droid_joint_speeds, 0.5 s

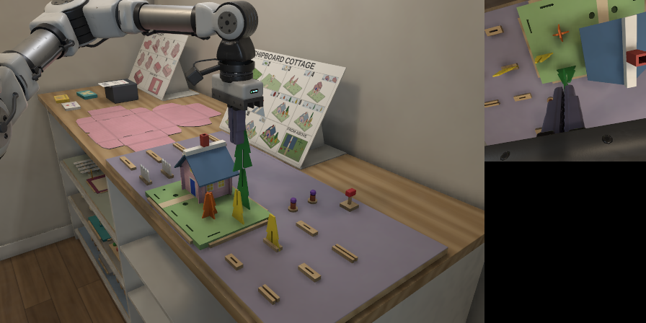R joints -53 107 83 111 71 90 -60, 686 -41 192, 0 0 -100, -2 100 0, 2. Torso joints 634. Base. Camera 270 -667 481, 51 75 -42, 82 -57 -1

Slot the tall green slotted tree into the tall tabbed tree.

[0.00, -0.01, 0.02, 0.01, 0.02, -0.01, 0.00, 1.00, 0.000, 0.000, 0.000, 0.000]
